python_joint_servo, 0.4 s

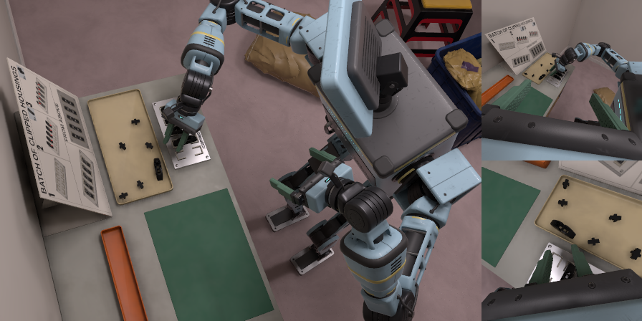R joints 93 66 -73 118 -112 62 24, 529 -268 75, 46 27 -85, 50 -87 0, 36. L joints 115 35 -33 110 -71 85 6, 414 78 458, 15 -83 -54, -98 -19 2, 110. Torso joints 412. Base. Camera 891 389 1515, -32 -32 -89, -86 49 13
right.servo_j([1.630, 1.143, -1.266, 2.056, -1.952, 1.078, 0.413])
right.gripper.move(0.036)
left.servo_j([1.999, 0.606, -0.579, 1.917, -1.236, 1.484, 0.101])
left.gripper.move(0.110)
torso.move(0.412)
base.move(0.000, 0.000, 0.000)

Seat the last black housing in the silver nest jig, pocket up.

right.servo_j([1.654, 1.033, -1.241, 1.775, -1.605, 1.079, -0.274])
